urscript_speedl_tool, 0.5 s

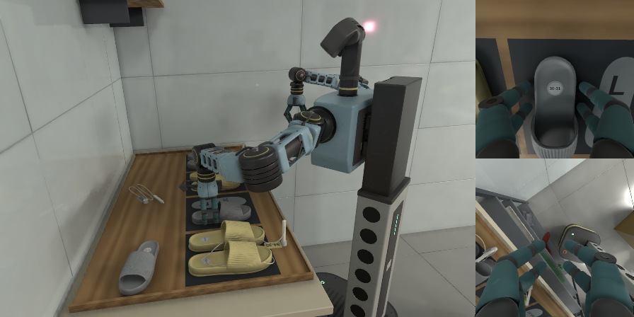R 270 399 1489, 0 100 0, 93 0 -37, 27, tips 18 -21 131, 19 22 131, -19 21 131, -19 -21 131. L -115 572 940, 0 100 0, -15 0 99, 70, tips 19 43 131, 19 -43 131, -19 -44 131, -19 44 131. Base. Camera 599, -1 37 93, 100 3 0

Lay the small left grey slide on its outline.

speedl(in_tool([0.002, 0.003, 0.000, 0.01, 0.01, 0.00]), a=5) # right
rq_move(195) # right
set_thumb([0.000, 0.000, 0.000]) # right
set_index([0.000, 0.000, 0.000]) # right
set_middle([0.000, 0.000, 0.000]) # right
set_ring([0.000, 0.000, 0.000]) # right
speedl(in_tool([0.000, 0.000, -0.155, 0.00, 0.00, 0.00]), a=5) # left
rq_move(95) # left
set_thumb([0.000, 0.000, 0.000]) # left
set_index([0.000, 0.000, 0.000]) # left
set_middle([0.000, 0.000, 0.000]) # left
set_ring([0.000, 0.000, 0.000]) # left
set_base([0.000, 0.000, 0.000])
